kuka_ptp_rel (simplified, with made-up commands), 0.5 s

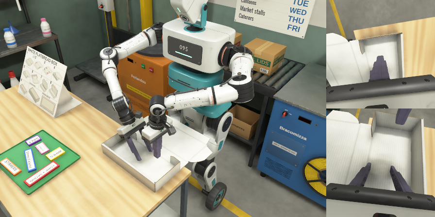R joints 79 18 -103 78 -77 46 -38, 494 55 839, 0 52 -86, 100 -1 -1, 65. L joints 98 32 -108 84 100 -75 -42, 523 165 930, 0 -5 -100, 100 -3 1, 0. Torso joints 392. Base. Camera 1120 746 1784, -60 -54 -59, -66 75 -2

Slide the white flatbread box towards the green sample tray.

R: PTP_REL {A1 -2.55, A2 -9.49, A3 6.35, A4 -25.79, A5 7.92, A6 9.29, A7 -17.91}
R: GRIP(66.3)
L: PTP_REL {A1 3.63, A2 14.71, A3 -3.84, A4 11.06, A5 -2.68, A6 -0.76, A7 -3.69}
SET_torso({t1 -1.9})
